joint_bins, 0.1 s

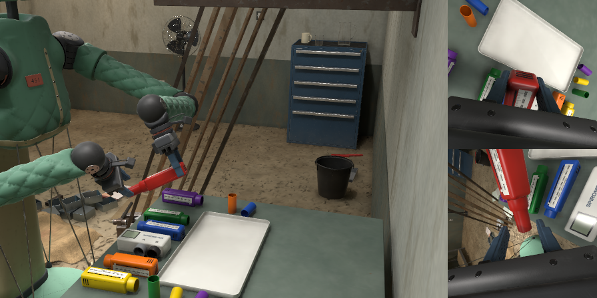R joints 23 56 -26 119 -85 71 8, 648 -254 178, 8 72 -69, 53 -61 -59, 48. L joints 67 11 -71 98 -139 97 93, 789 -171 215, 46 -4 -89, 27 -94 18, 44. Torso joints 737. Camera 1379 -1377 776, -33 88 -34, 94 35 0

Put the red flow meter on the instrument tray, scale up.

122 135 133 132 133 126 126 111 128 127 130 123 130 128 129 80 128
